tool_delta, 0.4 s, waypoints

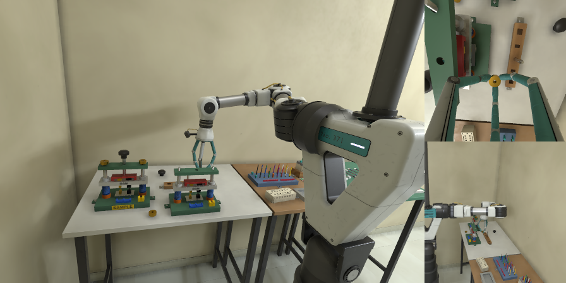R -10 394 866, 0 100 0, 15 0 99, 23, tips 0 -18 199, 15 9 199, -16 9 199. Base. Camera 515, 3 28 96, 100 -10 0

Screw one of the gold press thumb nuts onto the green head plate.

R491487446500500428485t500510497i485493495m516491494 B500500500
